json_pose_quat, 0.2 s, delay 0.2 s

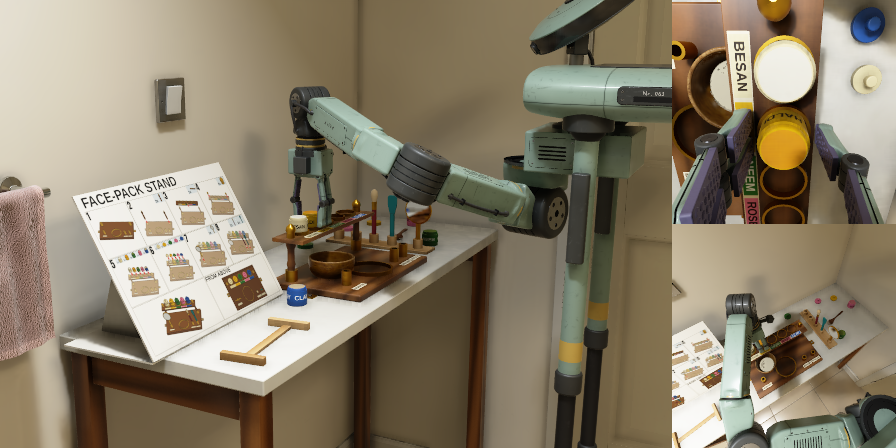R 670 163 936, 0 0 -100, 100 -2 0, 53. Base. Camera -208 1742 1324, 45 -87 -22, -89 -46 0
{"arm": {"position": [0.670, 0.163, 0.936], "rotation": [0.000, 0.713, 0.701, 0.000], "gripper": 0.053}, "base": [0.000, 0.000, 0.000]}

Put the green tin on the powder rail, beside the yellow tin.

{"arm": {"position": [0.669, 0.160, 0.963]}}
